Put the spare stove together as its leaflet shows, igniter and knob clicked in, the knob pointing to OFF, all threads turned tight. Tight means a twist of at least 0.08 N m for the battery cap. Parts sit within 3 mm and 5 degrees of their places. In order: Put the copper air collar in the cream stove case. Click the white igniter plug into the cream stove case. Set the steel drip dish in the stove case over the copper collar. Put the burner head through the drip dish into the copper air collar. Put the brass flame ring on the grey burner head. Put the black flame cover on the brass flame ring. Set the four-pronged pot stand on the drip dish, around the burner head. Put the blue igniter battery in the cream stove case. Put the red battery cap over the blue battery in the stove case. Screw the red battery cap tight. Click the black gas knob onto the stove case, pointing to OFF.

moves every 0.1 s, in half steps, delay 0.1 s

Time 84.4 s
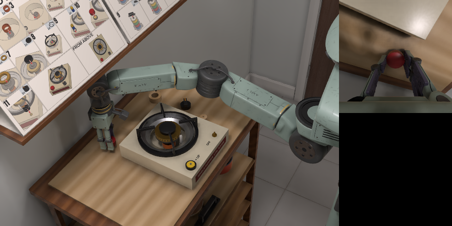C544 R427781509499600500486500401042e515732527

R521470415499462503500
R532468417499462503500
R550468424498464501500
R569468431497466499500
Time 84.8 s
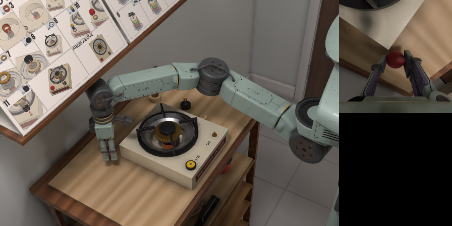C544 R431775493497600499509500400042e516729527

R585470444499470498500
R595470454501476497500
R599476463501480497500
R605478469501480497500
